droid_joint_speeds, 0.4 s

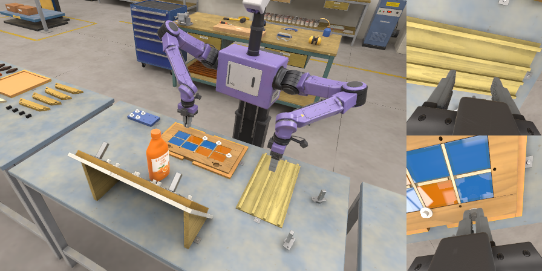R joints 134 33 37 123 -51 -63 74, 408 -155 72, 0 -1 -100, 14 -99 1, 11. L joints 140 72 34 116 -53 -93 -18, 440 351 108, 0 0 -100, -99 -14 0, 67. Torso joints 801. Base. Camera 1292 537 865, -66 -44 -61, -58 82 4

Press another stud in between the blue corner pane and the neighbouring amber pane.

[-0.12, -0.15, 0.01, -0.06, -0.09, 0.12, 0.07, 1.00, 0.00, 0.00, 0.00, 0.00, 0.00, 0.00, 0.00, 0.29, -0.001, 0.000, 0.000, 0.000]
